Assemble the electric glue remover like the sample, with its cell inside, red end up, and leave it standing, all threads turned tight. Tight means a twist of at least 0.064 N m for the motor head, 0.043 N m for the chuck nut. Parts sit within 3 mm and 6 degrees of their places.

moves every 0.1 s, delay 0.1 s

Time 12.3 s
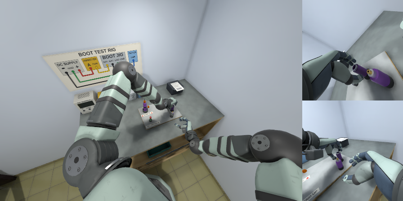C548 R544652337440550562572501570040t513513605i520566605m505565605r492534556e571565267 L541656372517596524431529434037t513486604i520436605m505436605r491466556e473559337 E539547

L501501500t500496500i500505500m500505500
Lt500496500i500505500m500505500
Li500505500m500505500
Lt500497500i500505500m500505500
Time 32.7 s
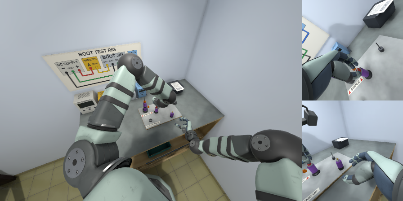C548 R544652337440550562572501570040t513513605i520566605m505565605r492534556e572565267 L512647368502600508529507405019t513478604i521447605m505447605r491464548e481549331 E539547

L538501479508515495500t500506500
L537498481508515495500t500502500m500496500r500501503e520506494
L532498483507514495500
L525498486506512496500
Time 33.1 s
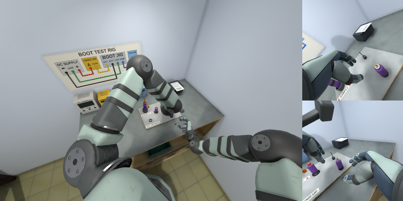C548 R544652337440550562572501570040t513513605i520566605m505565605r492534556e571565267 L527647361512598518509517402038t513486604i520436605m505436605r491466554e490550328 E539547

L517498489505509497500
L510499493503505498500
L505499496
L501499498501501500500
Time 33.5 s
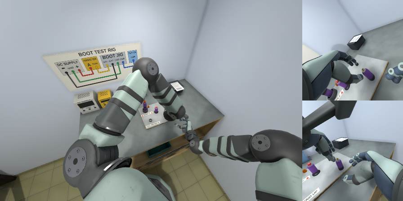C548 R544652337440550562572501570040t513513605i520566605m505565605r492534556e571565267 L536646357519596523497524403038t513486604i520435605m505435605r491466555e495551326 E539547

L500499499
L499499499500500500500
hold
L500499499
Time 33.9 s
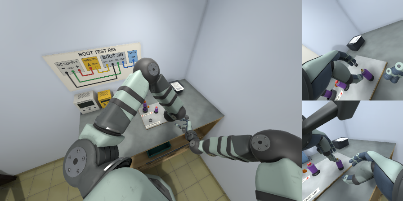C548 R544652337440550562572501570040t513513605i520566605m505565605r492534556e571565267 L536646356519595523496524403038t513486604i520435605m505435605r491466555e495551326 E539547

hold
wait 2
L500501499499500501500
L501502500497500502500
L502505502494500505500
